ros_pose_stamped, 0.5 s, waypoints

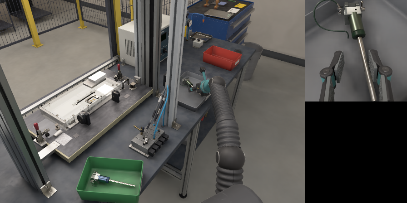R 831 -88 878, 75 17 -64, 17 -98 -6, 40. Camera -245 358 1687, 77 -15 -62, -18 -98 1
pose: {position: {x: 0.8306, y: -0.0879, z: 0.8782}, orientation: {x: -0.903, y: -0.064, z: -0.420, w: 0.066}}
gripper: {position: 0.0397}

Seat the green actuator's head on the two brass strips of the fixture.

pose: {position: {x: 0.8402, y: -0.0830, z: 0.8791}, orientation: {x: -0.904, y: -0.064, z: -0.418, w: 0.066}}
